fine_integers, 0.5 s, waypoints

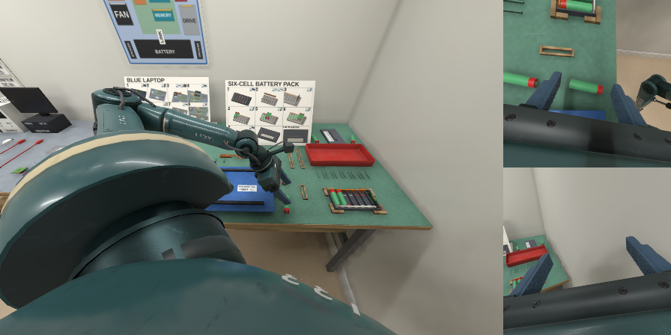R 431 -263 435, 93 35 -11, 37 -89 28, 110. L 379 278 73, 42 -45 -79, -73 -68 1, 74. Base. Head 53 42. Camera 79 67 490, 45 59 -67, 80 -60 0
43053,-26324,43509,-21800,-7320,-20600,11000,37905,27809,7254,25173,-10932,8623,7407,0,0,0,9259,7375

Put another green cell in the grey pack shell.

43099,-26331,43485,-21820,-7316,-20592,11000,37145,28130,6654,25145,-10988,8534,7407,4,-3,-3,9240,7376
